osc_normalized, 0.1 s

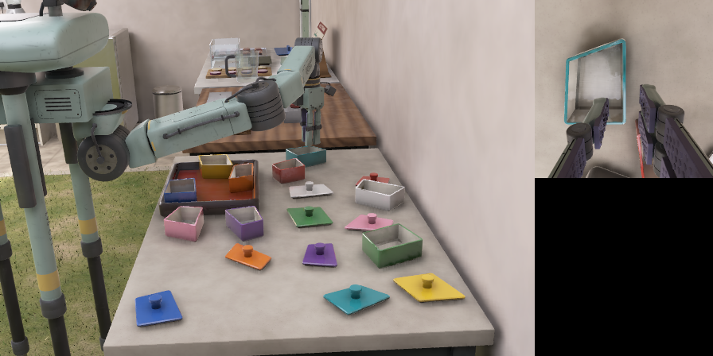R 692 377 911, -1 -1 -100, 48 -88 0, 28. Base. Camera 636 -1287 1409, -4 94 -35, 100 3 -4

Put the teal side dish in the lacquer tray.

[0.002, 0.003, -0.005, 0.003, 0.011, 0.006, 0.53, 0.000, 0.000, 0.000]
